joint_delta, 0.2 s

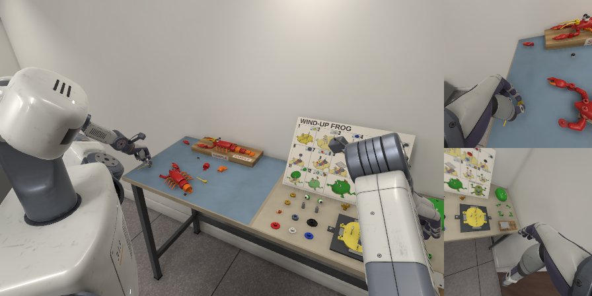R joints 93 31 -67 91 -118 94 -128, 634 -129 288, 0 0 -100, 100 0 0, 96, tips 15 -12 123, 21 106 124, 4 106 125, -13 107 122, -28 104 102. L joints 56 128 -106 97 94 -7 51, 173 747 30, 31 -13 -94, -33 -95 3, 0, tips 16 -37 124, 16 -60 125, 7 -44 69, -10 -41 61, -21 -40 55. Torso joints 602. Base. Camera 228 -386 685, 24 85 -48, 96 -29 -3

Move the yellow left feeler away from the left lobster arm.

R500500500501500500501500 L679531463464620389227499t500496499i500502499m500500500r500500500l500500500 B500500500
